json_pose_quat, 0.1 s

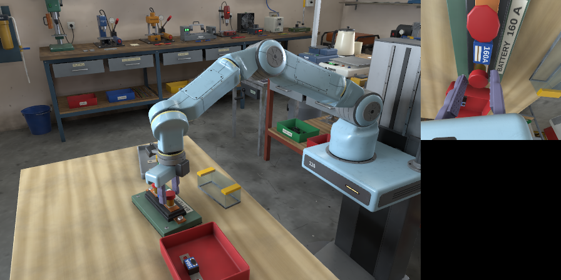R 727 33 928, 0 0 -100, -85 -52 0, 40. Base. Camera 945 729 1399, -38 -82 -42, -90 43 -2
{"arm": {"position": [0.727, 0.033, 0.928], "rotation": [0.000, -0.871, 0.490, 0.001], "gripper": 0.040}, "base": [0.000, 0.000, 0.000]}

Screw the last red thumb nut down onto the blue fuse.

{"arm": {"position": [0.731, 0.033, 0.928], "rotation": [0.000, -0.897, 0.442, 0.000], "gripper": 0.000}}
